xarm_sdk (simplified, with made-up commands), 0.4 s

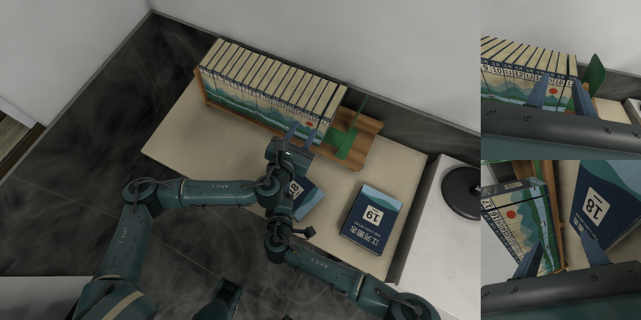R 517 110 867, 86 28 -42, -40 -13 -91, 62. L 630 126 1029, 98 1 -20, 1 -100 -1, 38. Base. Camera 262 58 1695, 30 24 -92, 49 -87 -7
right.set_servo_cartesian([517.3, 109.6, 866.8, -114.7, -0.2, -71.9])
right.set_gripper_position(478)
left.set_servo_cartesian([630.0, 125.8, 1028.8, -176.7, -78.5, -3.0])
left.set_gripper_position(292)
base.move(0.0, 0.0, 0.0)

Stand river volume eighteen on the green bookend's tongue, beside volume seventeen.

right.set_servo_cartesian([535.7, 102.5, 824.1, -114.9, 0.1, -70.8])
left.set_servo_cartesian([629.7, 125.8, 1029.0, -176.6, -78.8, -3.0])
base.move(0.0, 0.2, 0.0)
